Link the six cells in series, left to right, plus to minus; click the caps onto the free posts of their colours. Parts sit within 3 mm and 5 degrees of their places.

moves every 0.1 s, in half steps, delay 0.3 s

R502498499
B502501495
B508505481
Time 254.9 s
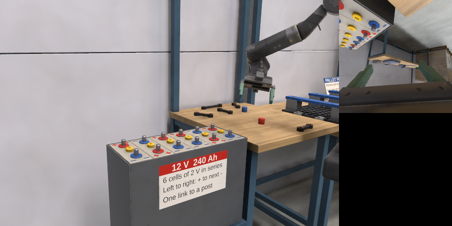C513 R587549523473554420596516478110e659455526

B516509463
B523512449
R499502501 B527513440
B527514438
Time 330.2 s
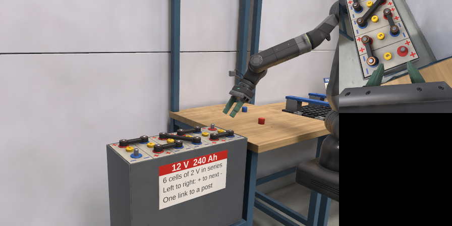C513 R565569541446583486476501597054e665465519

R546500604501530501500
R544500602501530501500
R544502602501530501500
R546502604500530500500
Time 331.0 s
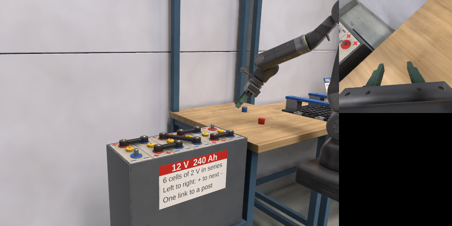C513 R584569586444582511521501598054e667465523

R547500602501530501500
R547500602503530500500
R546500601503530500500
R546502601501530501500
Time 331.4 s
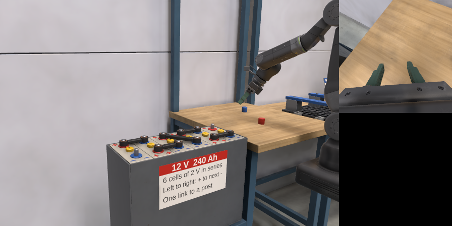C513 R596569612447581525544501590054e663466532

R546506601501530501500
R546512598503528500500
R543522592503526500500
R537528578503524500500
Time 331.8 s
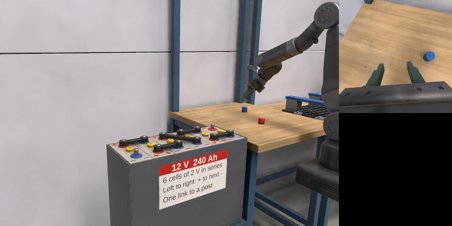C513 R606569634454581537563501577054e660469542

R528526557501518501500
R517518534501510501500
R507508513
R503500500501502499500
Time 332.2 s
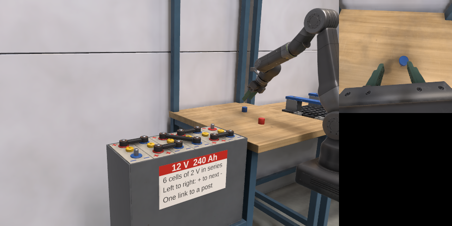C513 R615574653461580546577500564054e657473554

R500498497
hold
hold
hold
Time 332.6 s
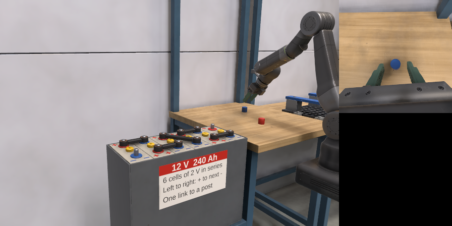C513 R616576656463580547579500562054e657474555

hold
R500496494
hold
hold
hold
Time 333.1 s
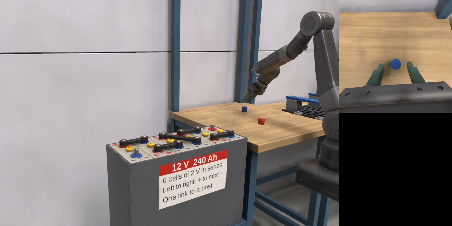C513 R616576656463580547579500562054e656474555

R493518507
R487538515
R486548517
R490548513
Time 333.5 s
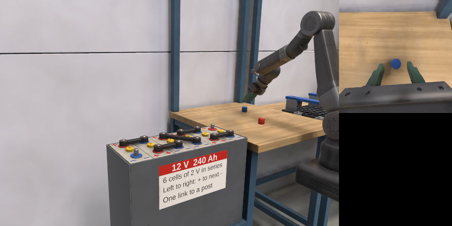C513 R615577656463580547579500562054e656474556

R496542504
R500534500
R500518497
hold
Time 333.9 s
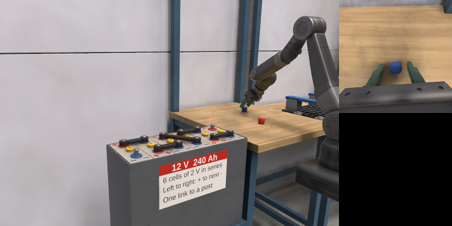C513 R613588659463580547579500562054e652479564

hold
R501498499500500500460
R501500499500500500460
R501500499500500500460
hold
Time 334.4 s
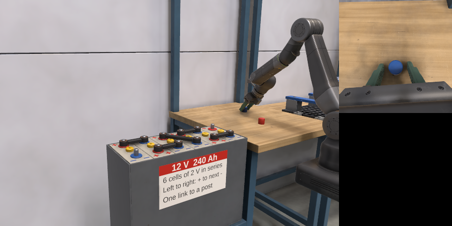C513 R613590659463580547579500562054e651480565

R501498499500500500460
hold
hold
hold
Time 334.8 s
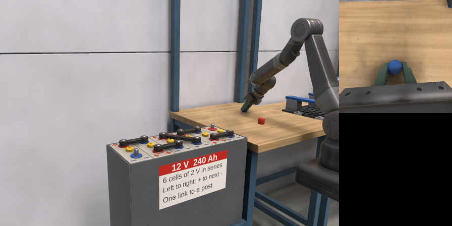C513 R613591659463580547579500562031e651480565

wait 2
R499474496
R494448491500498500500
R482428473500494500500
R466420454500492500500
R455428437501490501500
R447444426501488501500
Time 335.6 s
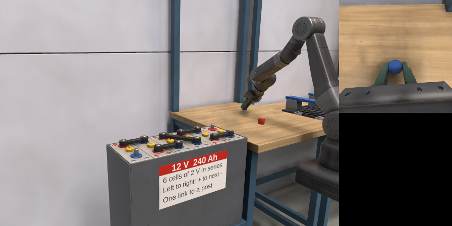C513 R612585659463580547578500562031e652478562

R440466416500486500500
R437482410499484501500
R436492409499484501500
R436496409500484500500
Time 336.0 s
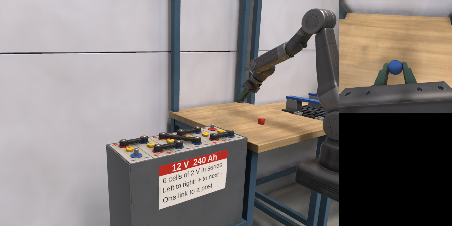C513 R601569644459580544573500569031e655470545

R434498410500484500500
R434498410499484501500
R436500409499484501500
R436500409500484500500
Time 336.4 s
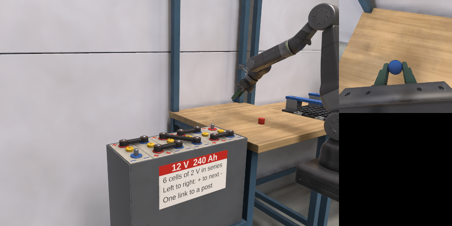C513 R589568626454580539565500576031e655469538

R437500410500484500500
R437498410499484501500
R437498407499484501500
R436498409500484500500
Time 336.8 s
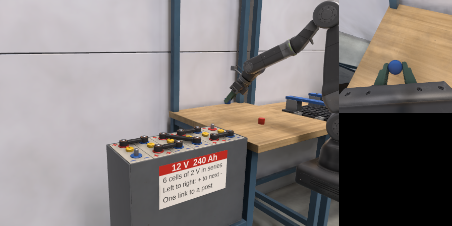C513 R572568604450580533554500584031e654468530

R437500410500484500500
R437500410499484501500
R437498410499484501500
R436498409499484501500
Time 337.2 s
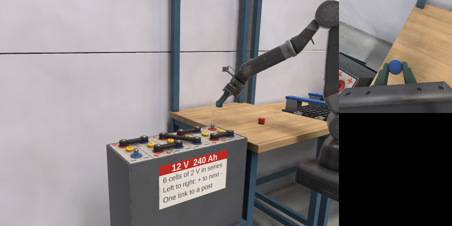C513 R558568584446580527544499590031e651468525

R437498410499484501500
R437500410500484500500
R437500410500484500500
R437500410499486501500
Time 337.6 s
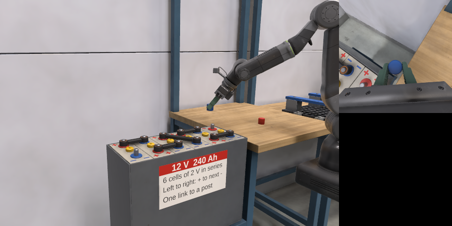C513 R546568566444580521535500594031e647468523

R439498412499484501500
R437498410499484501500
R439498409499484501500
R440498410500484500500
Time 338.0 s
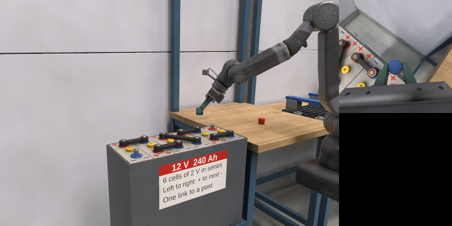C513 R529568544442580513522500597031e638471517

R439498412500484500500
R439498412499484501500
R439498412500484503500
R440498410501484501500
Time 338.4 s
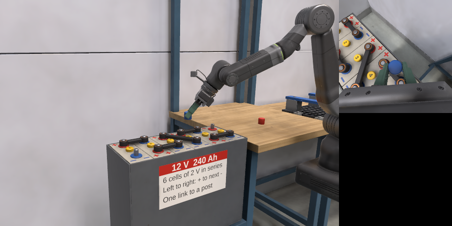C513 R517568526441580507512500599031e631474513

R439498409500486500500
R439498412499486501500
R439498412499484501500
R440498410499484501500
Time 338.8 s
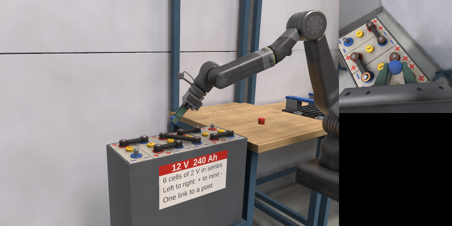C513 R501568504440580500499499600031e618482504

R440500410499484501500
R440504413500484500500
R441512417500484500500
R447518423499486501500
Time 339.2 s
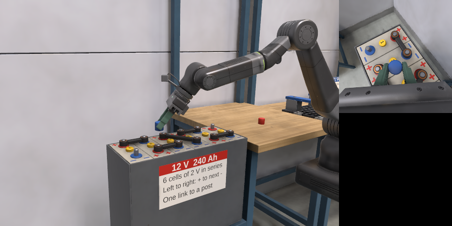C513 R489568486440580493489500599031e610489498

R461518440499490501500
R475514463499494501500
R489506483
hold
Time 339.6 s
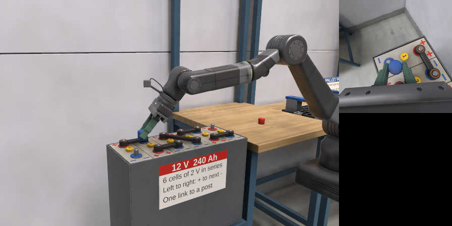C513 R476571468442580486477500597031e599501490

R503498500
hold
hold
hold
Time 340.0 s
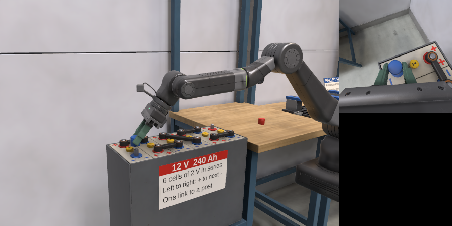C513 R472573462442580484475500597031e596506487

R503498503
R501500504
R501498504
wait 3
R503512500
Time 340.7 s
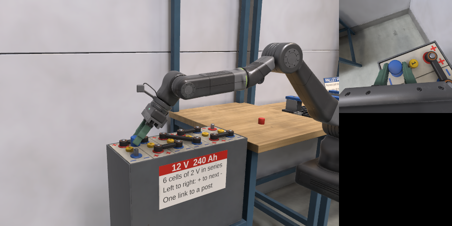C513 R472573463442580484475500597031e596506487

R504526501501500499500
R504530501
R503526500
R503524500
R501524501
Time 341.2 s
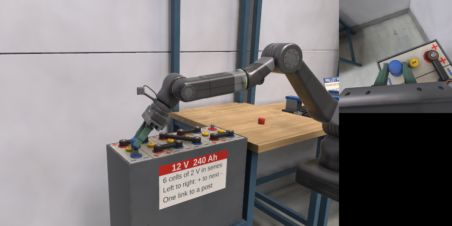C513 R472576463442580485475500597031e595507487

R501524501
R503526500
R503536500501500499500
R503544500
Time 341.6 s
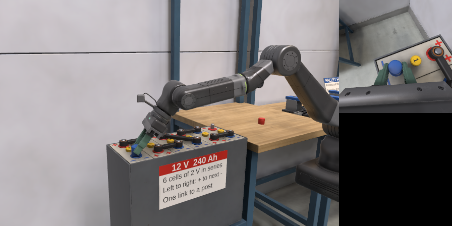C513 R472582463442580485475500597031e594508487

R503546500
hold
R503546500
hold
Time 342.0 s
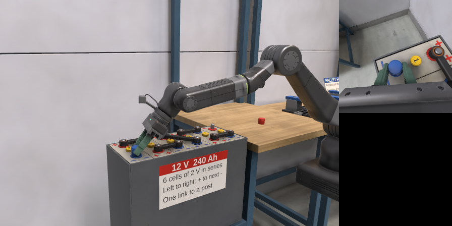C513 R472582463439578485475499597031e594508486

hold
R503534500
R503520500
R503506500
R503494500501500493513
R503492500
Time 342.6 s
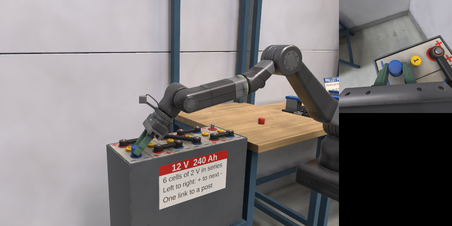C513 R472582463439578485475500597031e594508486

R503490500
hold
hold
hold
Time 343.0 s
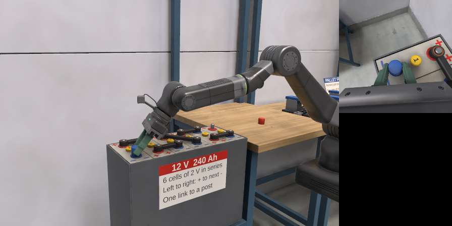C513 R472582463442580485475500597031e594508486

R501496501
R501476501
R507452504
R529440524500502500500
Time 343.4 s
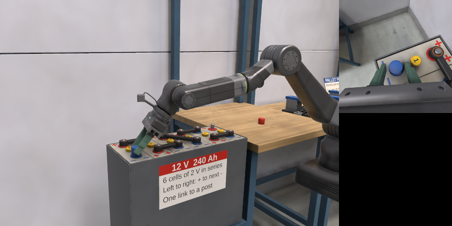C513 R472581463442580485475500597044e594508486

R553444546500506500510
R572460561500510497500
R581480569500510497500
R586492573500510497500
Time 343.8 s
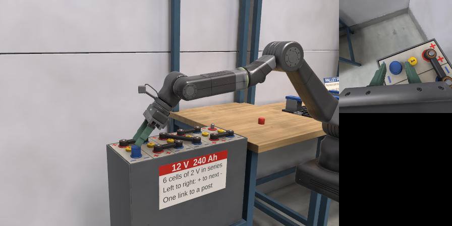C513 R475573465442580486475500597044e598503488

R586496573501512496500
R586498573501512496500
R586500573500510497500
R586500573500510497500
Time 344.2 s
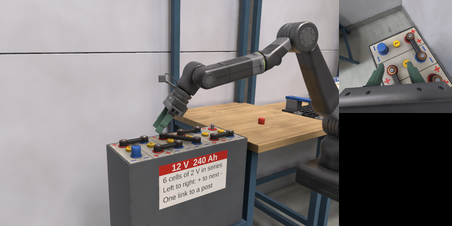C513 R492567480442581490483500598054e612488496

R584500571501512496500
R584500571501512496500
R586500573500510497500
R586500573500510497500
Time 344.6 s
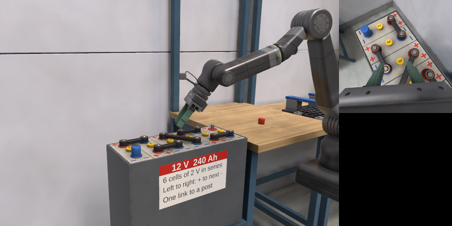C513 R513567498444582495492500600054e630475505

R586500573500512497500
R584500571500512497500
R586498573500510497500
R586500573501510496500
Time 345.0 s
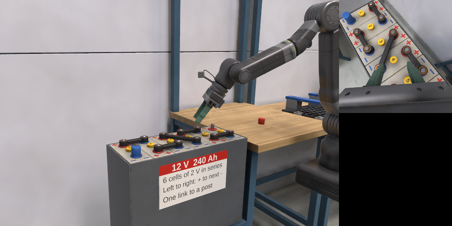C513 R531567514445583500500500600054e644469511

R586500573501512496500
R584500571500512497500
R586498573500510497500
R586500573500510497500
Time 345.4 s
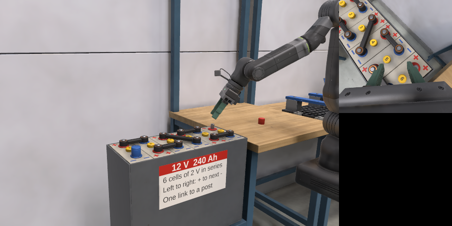C513 R550567530447585504508500600054e659466515

R586500573500512497500
R584500571500512497500
R584498571499512496500
R586500573500512494500
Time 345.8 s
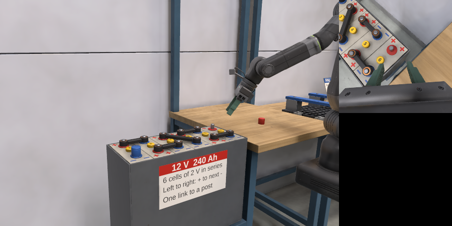C513 R567567543448585508515500599054e669465517

R586500573501510496500
R586500573500510497500
R584500574500512497500
R584504574500512497500
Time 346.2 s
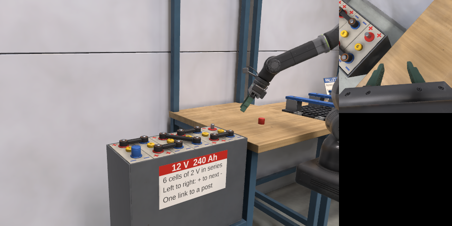C513 R588568561452587512525500597054e683465514

R583508573499512496500
R580518570499510496500
R572526564501510496500
R555526550501508496500
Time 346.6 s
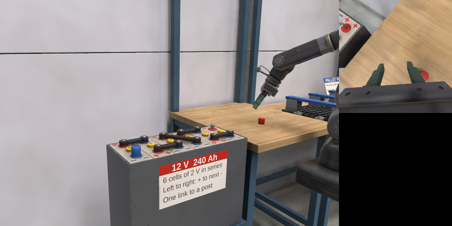C513 R607568577454587515533501595054e684465509

R535522533500504497500
R517514517
hold
hold
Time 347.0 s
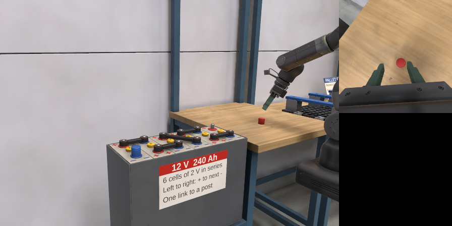C513 R620573588456588518538500592054e680465512

hold
R499498501500502500500
R499502501
R493514504501500501500
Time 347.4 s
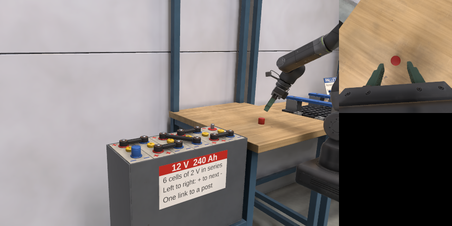C513 R622574590457589518539500592054e678465513

R484528507503500503500
R480538508501502504500
R482544507501502504500
R486542506
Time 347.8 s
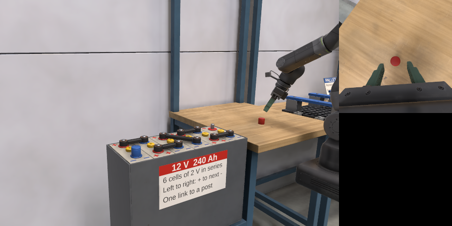C513 R621576591456588519539500592054e676464516

R491538503501500501500
R497532500
R500526500
R501514499
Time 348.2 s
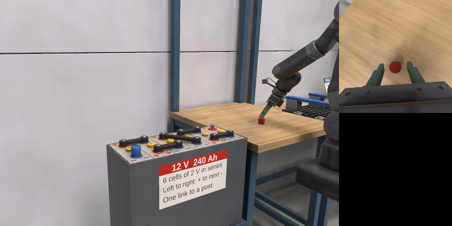C513 R617586592455587520540500592054e669465525

hold
hold
R500500500500500500460
R500500500500500500460
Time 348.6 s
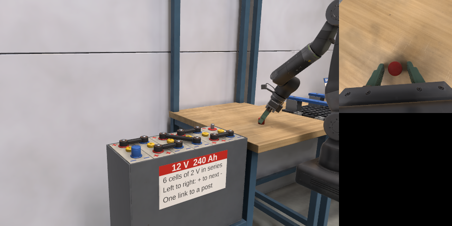C513 R617590592454587520540500592054e667466528

R500500500500500500460
R500498500500500500460
R500498500500500500469
hold
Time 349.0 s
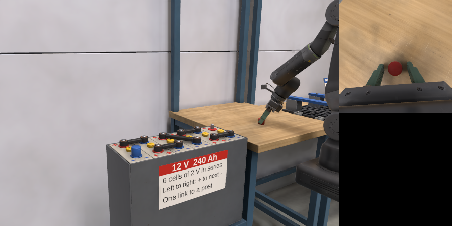C513 R617590592454587520540500592042e667466528

R501500499
hold
hold
hold
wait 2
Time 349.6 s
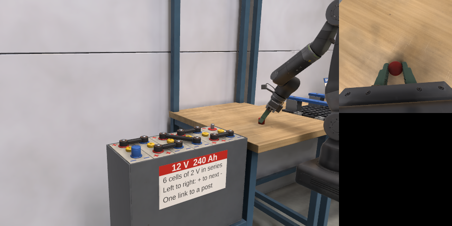C513 R617590592454587520540500592031e667465528

hold
hold
R499500499
hold
R499500499
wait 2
R499478499
R496454496
R480436483500498500500
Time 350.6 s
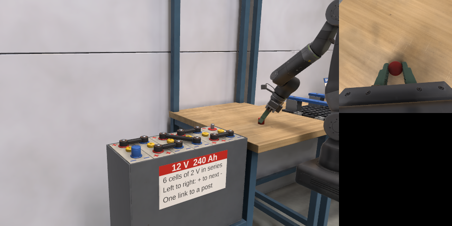C513 R616590592454587520540500592031e667466528

R461428471500496500500
R444432460501494501500
R433446451500494503500
R424464446499492501500
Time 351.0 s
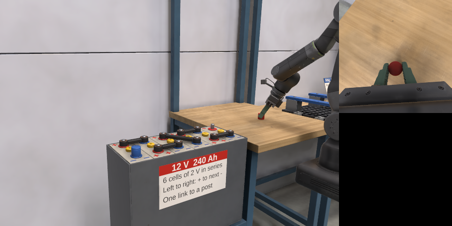C513 R615582590454587520540500592031e672465521

R418478443499492501500
R416490440499492501500
R416498440499492501500
R416500440500492500500
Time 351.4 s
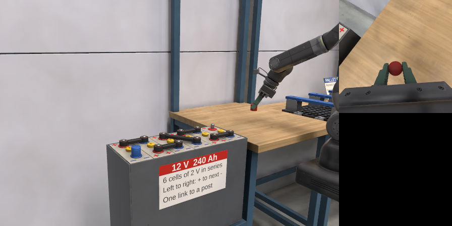C513 R598569579453587518534500594031e678465515

R419502440500492500500
R419502440499492501500
R416502440499492501500
R416504440499492501500
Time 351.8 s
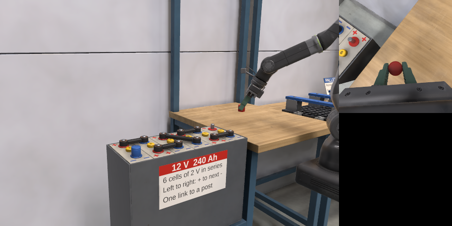C513 R580568565453587515529499596031e671465518

R420508441499492501500
R424514446499492501500
R431518450499494501500
R448516461499496501500
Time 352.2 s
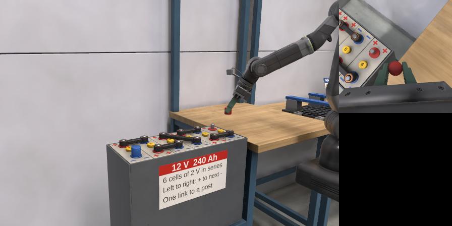C513 R561569552452587512524500597031e659466518

R466512474501496501500
R485506490
R497502497
hold
